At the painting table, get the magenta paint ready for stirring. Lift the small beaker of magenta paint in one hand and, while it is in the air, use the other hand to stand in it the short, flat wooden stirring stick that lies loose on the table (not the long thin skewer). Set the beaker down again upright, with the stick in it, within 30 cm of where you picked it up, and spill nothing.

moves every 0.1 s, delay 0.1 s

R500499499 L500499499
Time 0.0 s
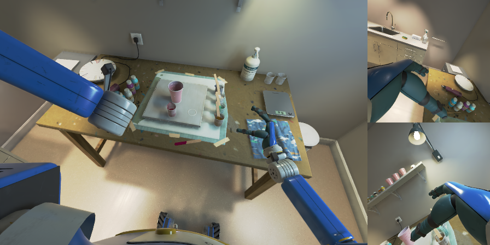C553 R564632351423505564560471575096t515488623i521606624m504606625e601619225 L434590338490554583598490519096t515512623i521394624m504394625e407508296

Rm500498500
Ri498500500m500481499
Ri496500500m500456485
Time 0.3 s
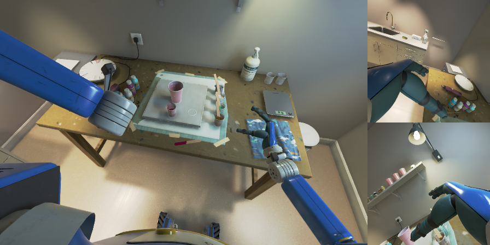C553 R564632351423505564560471575096t515488623i521606624m504601625e601619225 L434590338490554583598490519096t515512623i521394624m504394625e407508296

Ri495500500m501445462
Rm502459456
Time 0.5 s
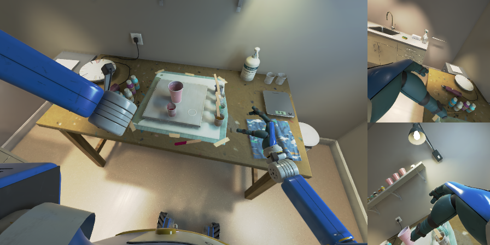C553 R564632351423505564560471575080t515488623i518606624m504561609e601619225 L434590338490554583598490519096t515512623i521394624m504394625e407508296

Ri498500500m502482469
Rm501496487
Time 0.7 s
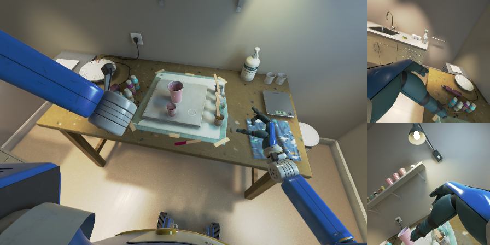C553 R564632351423505564560471575071t515488623i516604624m506544582e601619225 L434590338490554583598490519096t515512623i521394624m504394625e407508296

Rm500499494
Rt500501500i499499500m500500495 Lt500499500i500501500m500501500
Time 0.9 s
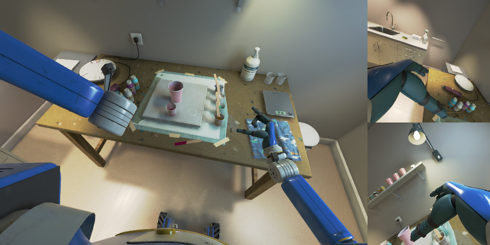C553 R564632351423505564560471575072t515488623i516605624m506544578e601619225 L434590338490554583598490519096t515512623i521394624m504394625e407508296

R499499499500500499500t500511501i499489501 L496498501501501499500t500489501i500512501m500512500
R497501500499499497500t500514501 L491496504501502498500t500488501i500514501
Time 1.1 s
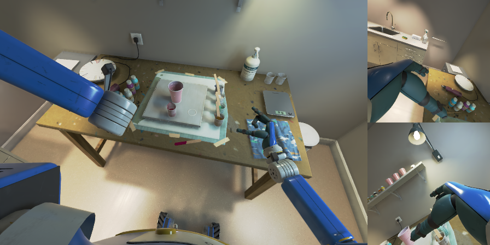C553 R564633351423506564560471575066t515491624i515601625m506544575e600619225 L433589338490554584598490518096t515509624i521399625m504397625e406508296

R494505501498498494500t500513499i500486496 L484496509502506496500t500486501i500513500m500512500e459517478
R491509502496497491500t500511493i500487489 L475496514503509494500t500496501i500502500m500501500e436535462
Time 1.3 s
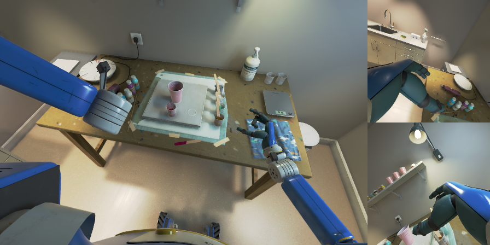C553 R563633351423508563558470575054t515499624i515594625m506544574e600619225 L432589340493554584598488516081t515501624i521407625m504405625e403508294

R488512503495497489500t500513485i501486483 L466496518504512493500t500485501i500508501m500505500
R485514503495496487500t500511485i501489487 L464498520505514492500t500496500i500504500m500502500
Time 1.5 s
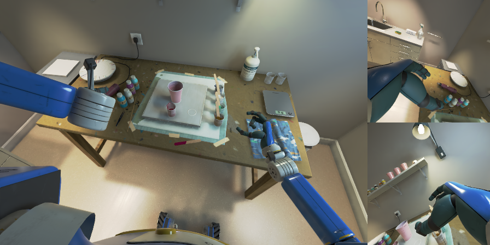C553 R561637352422518560553468578038t516510618i515581614m506544574e602618227 L425588345504551586598482506072t515496625i521410626m504407625e384518281

R484516504494496486500t501511489i502490493 L470503520505517492500t500485499i500511500m500506500
R485518505494496486500t500504497i500500501 L478508519504518493500t500505499i500498499m500501500
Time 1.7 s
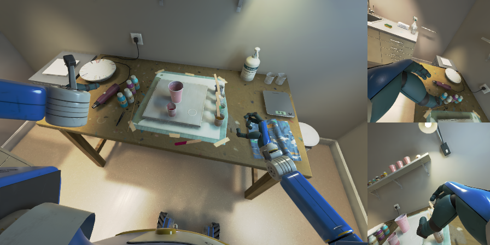C553 R558641353423528557548466581028t516516608i516575608m506544574e604617229 L419589349517548586597476494062t515489625i521416626m504410625e376523269

R488516504495497488500t501508497i501495498m500500498 L486510516503517495500t500505499i500496500m500502500e480523463
R491511503496497492500t500502499i500498499m500500501 L494510511502512497500e489517480
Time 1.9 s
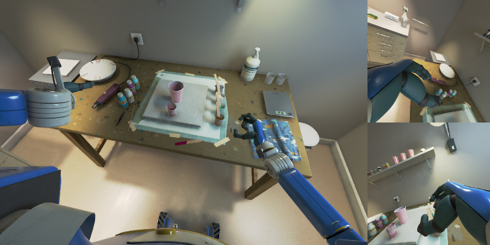C553 R556645354424535555543465583026t516518608i516575609m506544574e604617231 L417591352527546585595473484061t515489625i521415625m504411625e374526264

R493508502497498494500t501507497i502491496m500500498 L499509508501510498500t500503500
R494507502497498494500t501512496i502487495m500500497 L495508505500508499500e492519484
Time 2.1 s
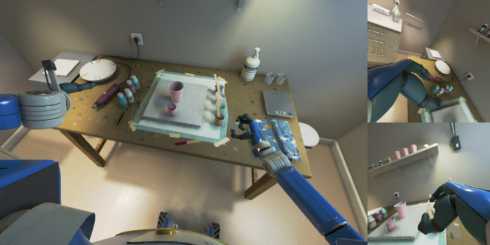C553 R553648354425542552539465585020t516522606i517570607m506544574e604617233 L416593355536544582592471475067t515494624i521412626m504411625e370531258

R493507502498498494500t500499500i500499501m500500501 L495508505501508499500e488541478
R490509502497498492500t500497502i499505503m500500502 L500514507501511498500e487572473
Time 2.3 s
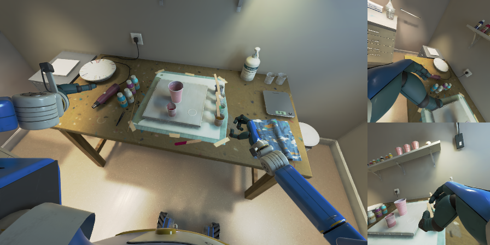C553 R552649355426545550537465586010t517529604i518563604m506544571e603617234 L414595356540544581591471471068t515495624i521412626m504412625e369533255

R486512503496497490500t500495502 L506522510501515498500e494575478
R484514505495496488500m500500501 L509529513501517498500e501560488
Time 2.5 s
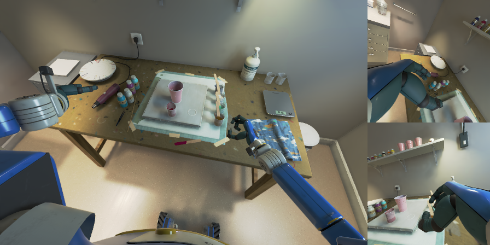C553 R549652356429552547532465588018t517524606i517570607m506544574e603617237 L416600359550542576586469460068t515495625i521412626m504412625e366554248

R483516506494496487500 L513534515501519500500e505545498
R483517506494496487500 L518538516501519501500e507537508
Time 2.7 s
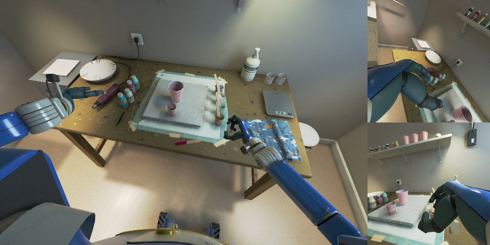C553 R546657357433561543526466590018t517524606i517570608m506543574e602617241 L419607362560541569580469448068t515495625i521412626m504412625e367565247

R482517506494496487500 L523541515501518502500e510538513
R482517506494496487500 L526542515501517503500e514543515
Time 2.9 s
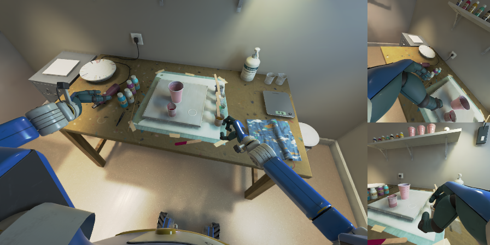C553 R542661358438569538521467592018t517524606i517570608m506543574e601617244 L424616365568541560573471438068t515495625i521412626m504412625e369573250

R480516506494496486500 L528541515501515504500e518545517
R481516506494496486500 L529540516502513505500e522544518
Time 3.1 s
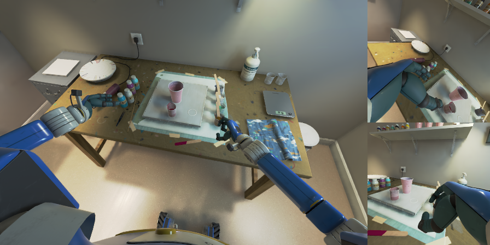C553 R539664359443574535516469594018t517524606i517570608m506543574e599617247 L429623367573542554567472431068t515495625i521412626m504412625e371578252

R480516506495496486500 L530539517502512505500e525543519
R481517506495496486500 L531538518502510506500e530542520
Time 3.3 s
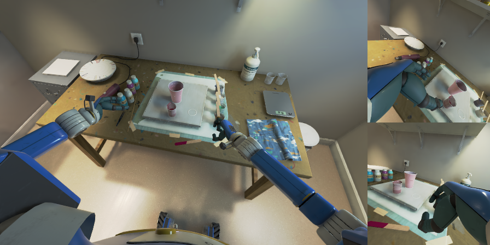C553 R534669361452583529509472596018t517524606i517570608m506543574e596617254 L437634372577544546560476424068t515495625i521412626m504412625e378592257

R480517506494496487500 L532537519502508506500e534541519
R480517506494496487500 L533535520503507506500e539540519
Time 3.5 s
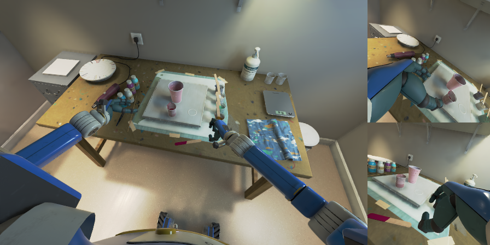C553 R529673362460588524503475597018t517524606i517570608m506543574e592616259 L443642376578547542556480420068t515495625i521412626m504412625e385601261

R481518506494496486500 L533534522503505507500e544539519
R482518505494496486500 L533532523503504507500e549537518
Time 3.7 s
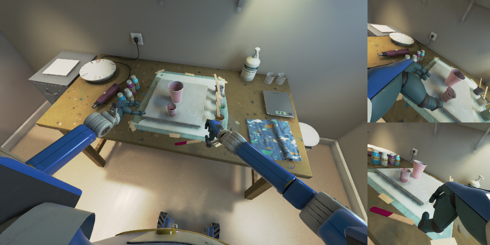C553 R526678363468593519498480598018t517524606i517570608m506543574e588616264 L450650381577549540553484417068t515495625i521412626m504412625e394609265

R484517505494496486500 L532529525504502507500e553533517
R486517504494496487500 L529526525504501506500e554528516
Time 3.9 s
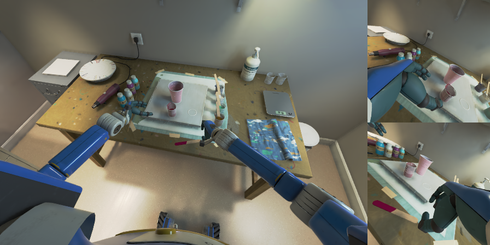C553 R522682364477596514493484599018t517524606i517570608m506543574e583615269 L457657386576552540552489415068t515495625i521412626m504412625e405616269

R489516503494496487500 L526522524504499506500e552521516
R492515502495496488500 L522517521504498506500e548515514
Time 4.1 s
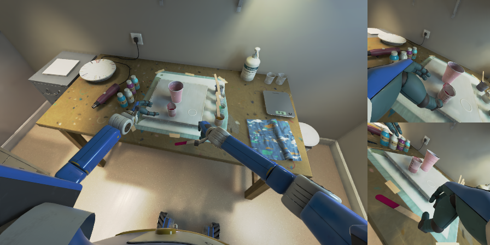C553 R520686365486599509489489599018t517524606i517570608m506543574e578613273 L462662391574554541552493415068t515495625i521412626m504412625e415620272

R494512501496497490500 L519513518504498505500e542510513
R497509500497498492500 L514509513503499503500e533506511
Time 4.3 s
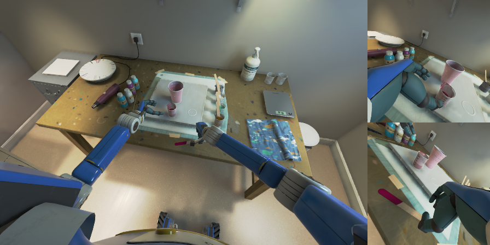C553 R519689365494600506486493599018t517524606i517570608m506543574e574612277 L466666396571555543554497416068t515495625i521412626m504412625e424622275

R499505499498499494500 L509505508502499502500
R500502499499499497500 L505502504
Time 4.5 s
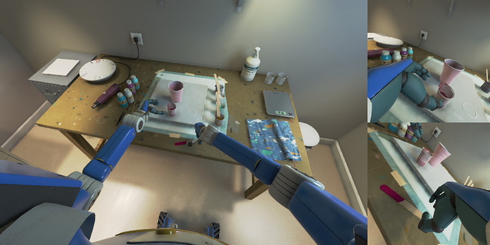C553 R519691365499600504485496599018t517524606i517570608m506543574e571611278 L468667398570555545554499416068t515495625i521412626m504412625e429623277

R499500499499499499500
R500499499
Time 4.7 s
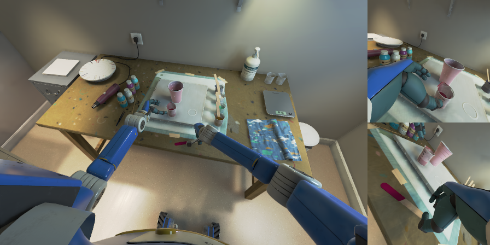C553 R518691365500600503484497599018t517524606i517570608m506543574e571611279 L469668399570556545554500416068t515495625i521412626m504412625e430623277

hold
hold
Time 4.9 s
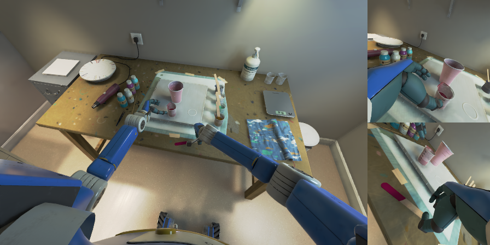C553 R518691365500600503484497599018t517524606i517570608m506543574e571611279 L469668399570556545554500416068t515495625i521412626m504412625e430623277

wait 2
R501497498 L500496498
hold
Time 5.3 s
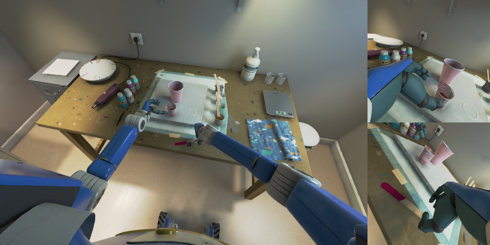C553 R518691365500600503484497599018t517524606i517570608m506543574e571611279 L468668398570556545554500416068t515495625i521412626m504412625e430623277

hold
hold
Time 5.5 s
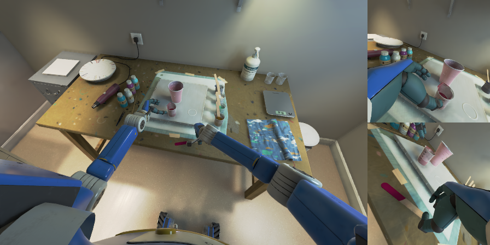C553 R519691365500600503484497599018t517524606i517570608m506543574e571611279 L468667398570556545554500416068t515495625i521412626m504412625e430623277

R501503498 L506505502e512500505
R501508498 L512512506e521499510
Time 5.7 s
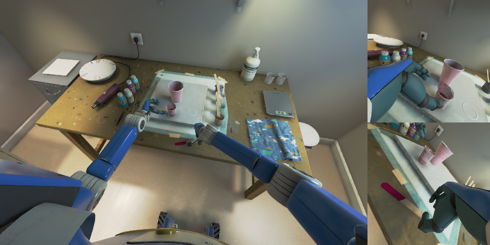C553 R519691365500600503484497599018t517524606i517570608m506543574e571611279 L468668399570556545554500416068t515495625i521412626m504412625e430623277

R501513498 L518517510e526497516
R501515499 L519520511500499501500e526493522
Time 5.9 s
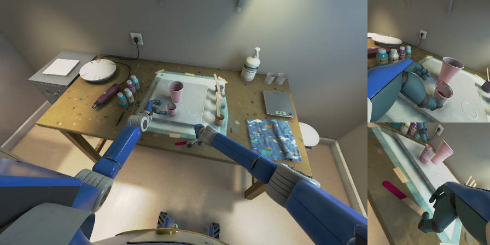C553 R519694365500600503484497599018t517524606i517570608m506543574e569612279 L472672401570555545554500416068t515495625i521412626m504412625e436623281

R501515500 L520519511e523489524
R500513500 L518516510e520486525
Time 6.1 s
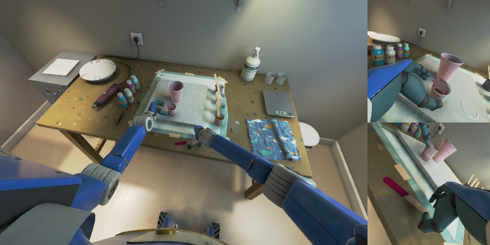C553 R519697365500600503484497599018t517524606i517570608m506543574e568612278 L475676403569556545555500416068t515495625i521412626m504412625e439622283

R501509499501500500500 L513511507
R500504498 L508505503
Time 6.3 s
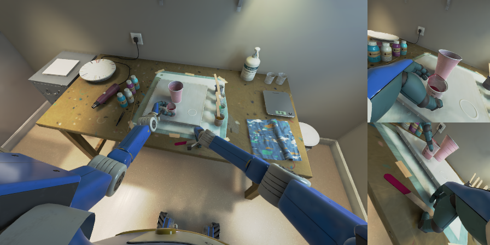C553 R519700365499600504484496599018t517524606i517570607m506543574e564612279 L479680406569556546555500416068t515495625i521412626m504412625e444618290

L504501501
R501504498
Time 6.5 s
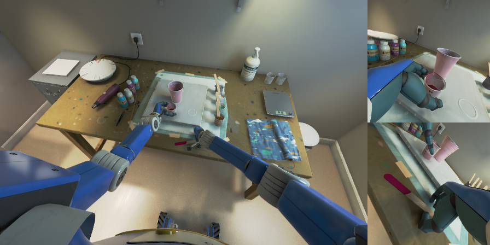C553 R519700366499600504484496599018t517524606i517570607m506543574e564612279 L480680406569556546555500417068t515495625i521412626m504412625e445617292

Rt500499501
L499500500
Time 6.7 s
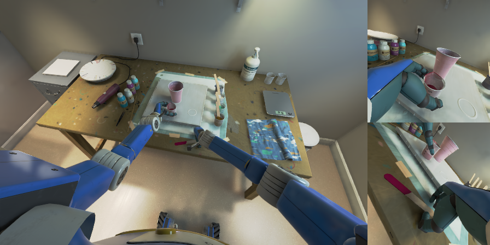C553 R519700366499600504484496599018t517524606i517570607m506543574e564612279 L480680407569556546555500417068t515495625i521412626m504412625e445617292

Ri499501502
L500499500
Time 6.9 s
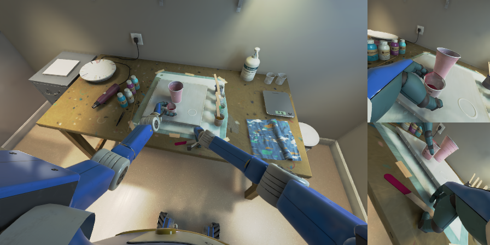C553 R519700366499600504484496599018t517524606i517570607m506543574e564612280 L480680407569556546555500417068t515495625i521412626m504412625e445617293

Rt500499502
hold
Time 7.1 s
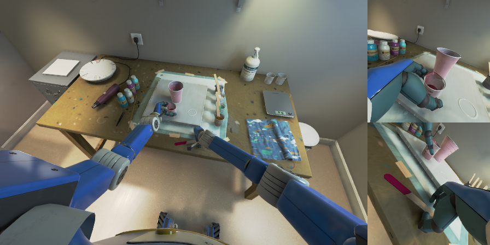C553 R519700366499600504484496599018t517524606i517570607m506543574e564612280 L480680407569556546555500417068t515495625i521412626m504412625e445617293

hold
Ri499502502
Rt500498501 L500500500
Ri499503502 L500500501
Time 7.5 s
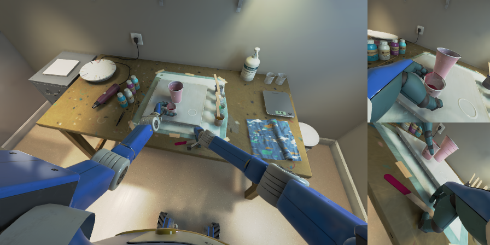C553 R518700366499600504484496599018t517524606i517570607m506543574e564612280 L480680407569556546555500417068t515495625i521412626m504412625e445617293

hold
Ri499503503
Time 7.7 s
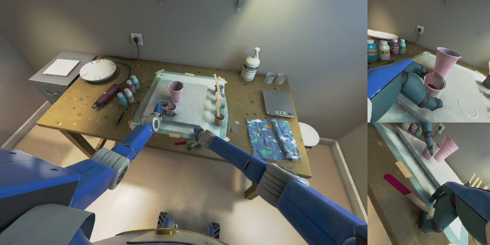C553 R518700366499600504484496599018t517524606i517570607m506543574e564612280 L480681407569556546555500417068t515495625i521412626m504412625e445617293

Rt500498502
hold
Rt501504501i501496501 Lt500496500i500504500m500505500
Rt501504500i501495500 L500499499
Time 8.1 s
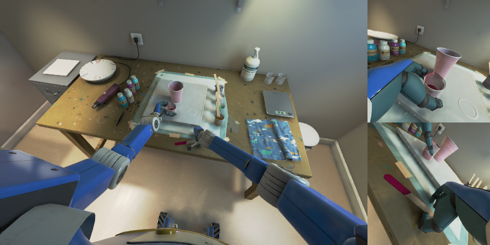C553 R518700366499600504484495599018t517524607i517569608m506543574e564612280 L480680407569556546555500417068t515495625i521412626m504412625e445617293

Rt501505500 L500499498t500496500i500504500m500505500
Ri500495500 Lt500496500i500504500m500505500
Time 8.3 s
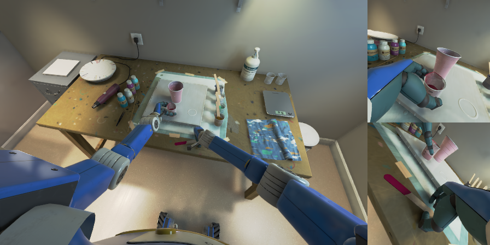C553 R518700366499600504484496599014t517526606i518566607m506543574e564612280 L480680407569556546555500417060t515491625i521416626m504416625e445617292

Ri500496501 Lt500496500i500504500m500505500
Rt500498500i500496501 Lt500496500i500505500m500505500
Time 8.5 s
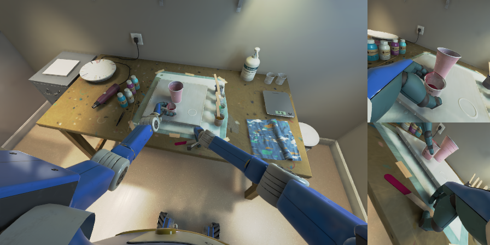C553 R518700366499600504484496599011t517527606i518564607m506543574e564612280 L480680407569556546555500417057t515490625i521417626m504419625e445617292

Ri500496501 Lt500496500i500505500m500505500
Ri500496501 Lt500496500i500505500m500505500
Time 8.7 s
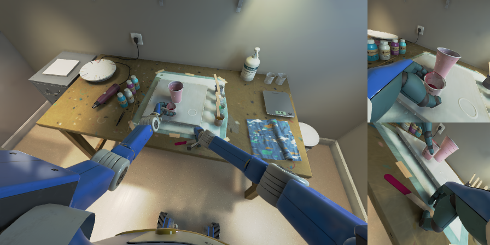C553 R518700366499600504484496599011t517526606i518562607m506543574e564612279 L480681406569556546555500417051t515487625i521421626m504422626e445617292

Ri500496501 Lt500501500i500505500m500501500
Ri500496501 Lt500499500i500501500m500501500
